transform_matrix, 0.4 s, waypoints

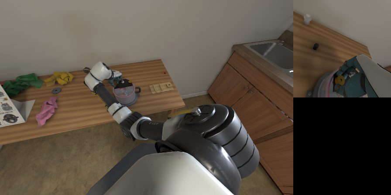R 584 -260 143, 0 1 -100, 58 -82 -1, 17, tips 15 30 124, 25 63 125, 6 62 125, -10 42 56, -22 42 51. Base. Head -43 53. Camera 47 -53 691, 44 -41 -80, -68 -73 0
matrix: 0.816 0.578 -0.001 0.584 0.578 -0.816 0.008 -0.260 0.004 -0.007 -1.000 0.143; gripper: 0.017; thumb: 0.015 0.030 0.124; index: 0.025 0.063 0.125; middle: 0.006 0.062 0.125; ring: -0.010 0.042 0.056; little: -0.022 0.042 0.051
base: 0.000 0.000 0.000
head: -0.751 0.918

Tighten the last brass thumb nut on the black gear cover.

matrix: 0.986 -0.169 0.002 0.584 -0.169 -0.986 0.003 -0.262 0.001 -0.003 -1.000 0.143; gripper: 0.003; thumb: 0.018 0.044 0.120; index: 0.023 0.054 0.123; middle: 0.006 0.057 0.122; ring: -0.011 0.043 0.056; little: -0.021 0.041 0.051
head: -0.749 0.919
